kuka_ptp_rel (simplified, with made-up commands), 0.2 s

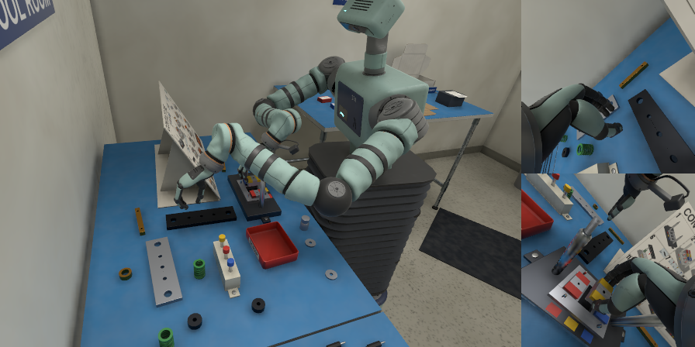R joints 72 11 -61 103 71 -128 123, 446 100 76, 0 0 -100, 99 15 0, 34, tips 13 15 104, 17 62 105, 3 62 105. L joints 62 44 -35 88 66 -106 91, 640 233 97, 0 -1 -100, -95 -32 0, 23, tips 13 -21 104, 18 -58 105, 4 -57 105. Torso joints 203. Base. Camera 629 914 619, -21 -82 -53, -98 20 7

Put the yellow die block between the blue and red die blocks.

R: PTP_REL {A1 0.14, A2 -0.49, A3 -0.20, A4 -0.82, A5 0.67, A6 -0.60, A7 0.03}
R: GRIP(19.6)
L: GRIP(23.8)
